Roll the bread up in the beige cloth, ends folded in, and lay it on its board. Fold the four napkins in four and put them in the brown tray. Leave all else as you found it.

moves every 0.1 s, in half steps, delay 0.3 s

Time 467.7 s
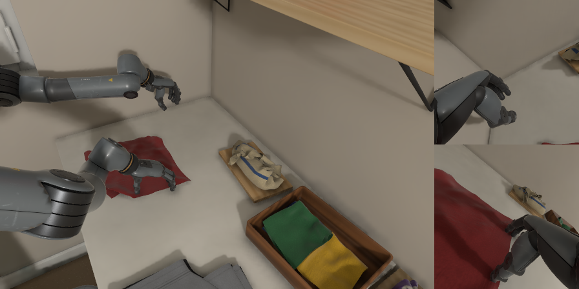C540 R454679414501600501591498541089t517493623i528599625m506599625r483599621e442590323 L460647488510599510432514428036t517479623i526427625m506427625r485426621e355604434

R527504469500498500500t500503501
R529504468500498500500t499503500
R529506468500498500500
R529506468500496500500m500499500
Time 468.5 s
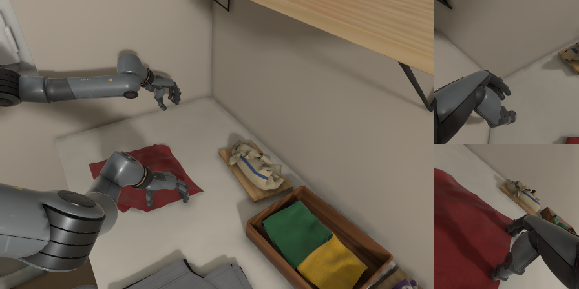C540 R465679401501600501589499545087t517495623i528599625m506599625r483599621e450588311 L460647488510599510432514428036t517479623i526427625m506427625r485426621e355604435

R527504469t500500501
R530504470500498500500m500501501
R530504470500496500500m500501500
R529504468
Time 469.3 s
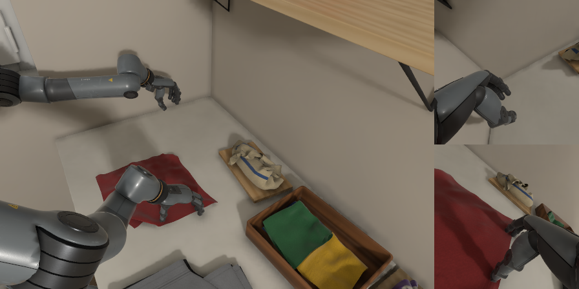C540 R477679389501600501588499548088t517494624i528599625m506599625r483598621e455585299 L461647488510599510432514428036t517479623i526427625m506427625r485426621e355604435

Rt500507501m500498500r500499500
Rt500503500r500499500
R502506499t500501500i500502500r500498500
Rt500500499
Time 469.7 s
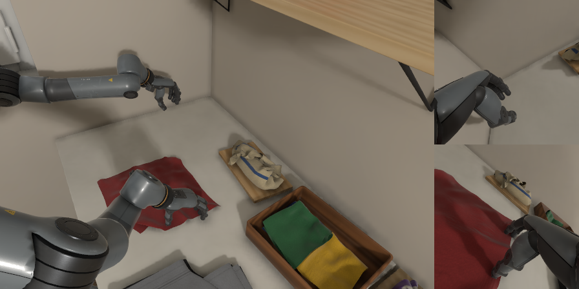C540 R480679386500600501587500549079t517499625i528593626m506597625r483594621e456584296 L460647488510599510432514428036t517479623i526427625m506427625r485426621e355604435

Rt500499499
Rt500499499i500501499m500501500
Rt500499500r500499500 Lt500501500i500499500m500499500r500499500
R500498497m500499500r500498500 L497506482500502500500t500502500
R500488497 L488514458500506503500t500501500
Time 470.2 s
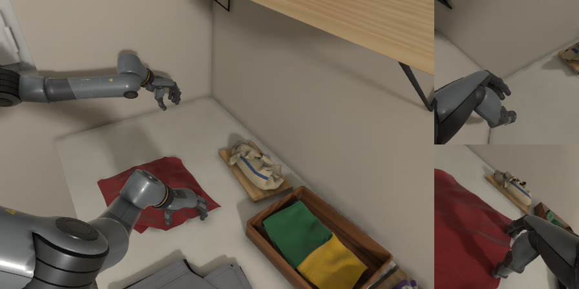C540 R480679386500600501587499549080t517498624i528594626m506596624r483592621e456584296 L460647488510599510432514428036t517479623i526427625m506427625r485426621e355604434

R500480500m500499500 L483520445498508504500t500503500i500498500m500498500r500498500
R498478501t500497499i500504500m500504500r499509500 L482520441497508502500t500501500i500499500m500499500r500499500
R498480501m500504500 L482518441497508502500t500503500i500497500m500497500r500497500
R498480501t500499500i500499500m500498500r500502500 L482518443498508504500t500501500i500499500m500499500r500499500
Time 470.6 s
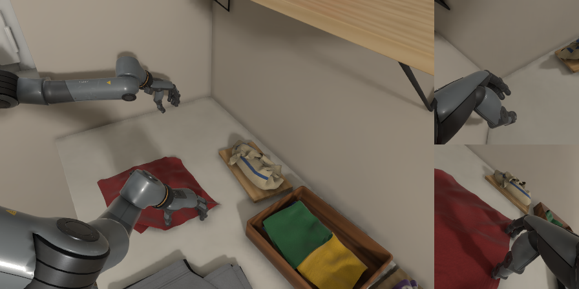C540 R480679386500600501587499549081t517498624i528595625m506595624r484590621e457583295 L459649484509599509430513429038t516481623i526426625m506426625r485425621e352605433

R491484502t500502500i500498500m500499500 L483520442498508504500t500504500i500497500m500497500r500497500
R487488503t500508501i500496500m500497500r501494500 L483520442497508502500t500501500i500499500m500499500r500499500e475506487
R484492502499498498500t500503500m500497500r500499500 L483520442497508502500t500504500i500496500m500496500r500496500
R482492503t500505500i499494500m500494500r500496500e504494502 L483520445498508504500t501501500i500499500m500499500r500499500
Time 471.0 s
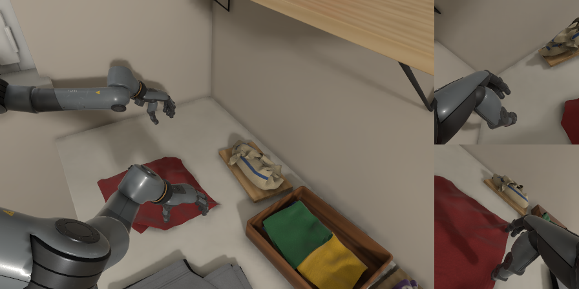C540 R480674386501600501587499550086t517495623i528598625m506598624r483598621e458581294 L455653471508599507426510434043t516483623i526423625m506423625r485423621e347607429

R481494505500498500500t500508500i499490500m500489500r501491500e502494503 L482522443496508505500t501504500i500496500m500496500r500496500
R481496505500498500500t500502500i500498500m500499500r500495500 L483522445495508504500
R480498503t500499500i500499500m500499500r500500499 L483524445497508502500m500498500
R481500505t500502500i500496500m500496500r500498500 L480526445498508504500
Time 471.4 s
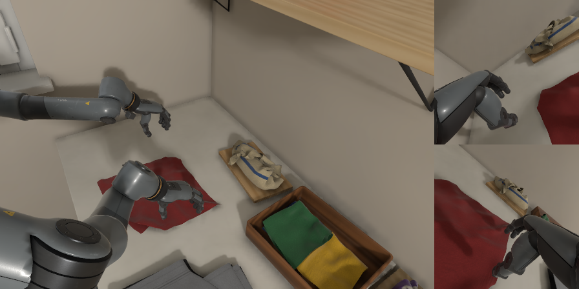C540 R476671387501600501586498550073t517502624i528591625m506592624r483592621e459580294 L451658457505600505421507439049t517486623i526421625m506420625r484420621e340609424

R482504506t500503500i500496500m500495500r500495500 L479526446498508504500
R482508506i500496500m500495500 L480528450497508502500
R485512504t500503500i500497500m500497500r500497500 L482530453497508502500
R491516502 L483534455498506504500
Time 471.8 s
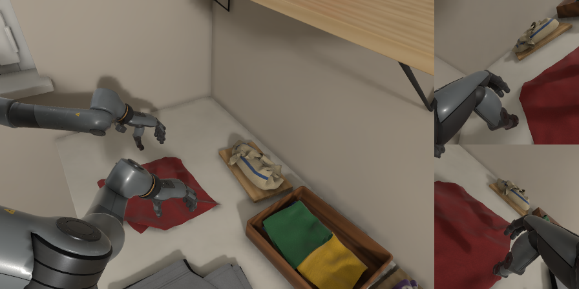C540 R472671387501600500586498551067t517504624i527588625m506588625r484588621e458581294 L448662446503600503418504443054t517488623i527418625m506418625r484418621e337610420

R496518501t500503500 L488540464498504504500
R496518501t500503500i500499500m500499500 L491546474498504501500
R498514501t500499500 L493534485
Rt500507500i500495500m500497500
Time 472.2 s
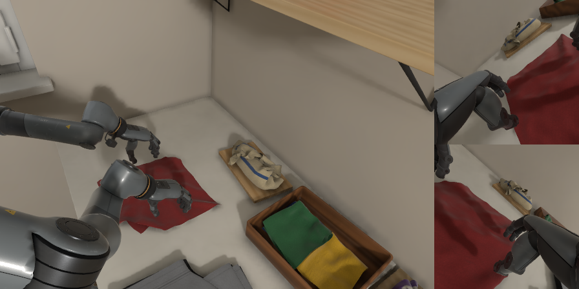C540 R469674388501600500586499551058t517508624i527583625m506583625r484583621e457583295 L444669436501600501415501447054t517488623i527418625m506418625r484418621e333611416

Rt500502500i500499500m500499500 L500502500
Ri500501500m500501500
Rm500501500 L500500500
R500508497500498500500m500501500 L502510499
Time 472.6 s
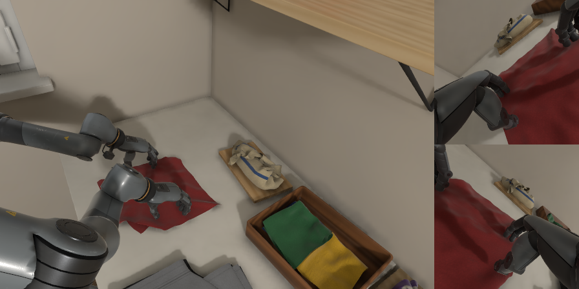C540 R469676389501600500586498551055t517510624i527581625m506582625r484583621e455585296 L442676432500600501414501449054t517488623i527418625m506418625r484418621e333611414

R500518497 L502522499
R499520498500500503500 L502522499
R500512500 L502514499
R500510500500500500500 L499508498
